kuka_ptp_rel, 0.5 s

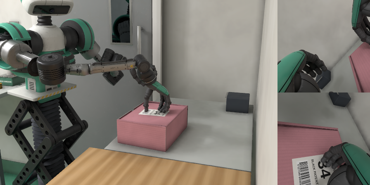R joints 81 12 -77 60 87 -66 -14, 567 48 118, -17 -6 -98, 49 86 -14, 51, tips 15 14 124, 21 80 125, 4 78 125, -12 81 122, -27 83 109. L joints 21 37 -36 139 -22 -95 43, 459 195 194, 46 35 -81, -85 -8 -52, 47, tips 15 -16 124, 21 -78 125, 4 -78 125, -12 -78 122, -27 -80 109. Torso joints 306. Base. Camera 1148 -1033 531, -50 82 -27, 86 51 -1

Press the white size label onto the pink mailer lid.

R: PTP_REL {A1 -1.38, A2 7.63, A3 -2.19, A4 17.96, A5 -7.30, A6 2.04, A7 18.90}
R: GRIP(53.0)
R: SET_middle({middle_x -0.4, middle_y 1.5, middle_z 0.0})
